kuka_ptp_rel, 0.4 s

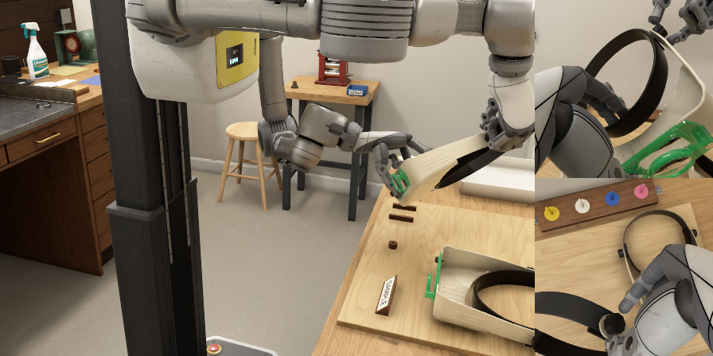R joints 83 43 -76 103 90 -73 125, 627 -4 1145, -35 61 -72, 55 -48 -68, 16, tips 15 28 134, 16 73 135, 7 47 80, -11 44 72. L joints 3 9 -57 116 -56 -76 101, 499 18 1023, 63 -29 -72, -72 -57 -39, 66, tips 12 -8 134, 25 -89 135, 7 -92 135, -11 -47 60. Torso joints 881. Base. Camera 571 -1009 1466, -33 85 -40, 93 36 0

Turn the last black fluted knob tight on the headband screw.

R: PTP_REL {A1 -11.19, A2 8.07, A3 -0.83, A4 10.58, A5 -32.06, A6 28.17, A7 -26.12}
R: GRIP(14.4)
R: SET_index({index_x 0.1, index_y -1.7, index_z 0.0})
L: PTP_REL {A1 0.04, A2 -0.05, A3 0.04, A4 0.11, A5 0.06, A6 -0.08, A7 -0.16}
L: GRIP(51.5)
SET_torso({t1 -0.9})
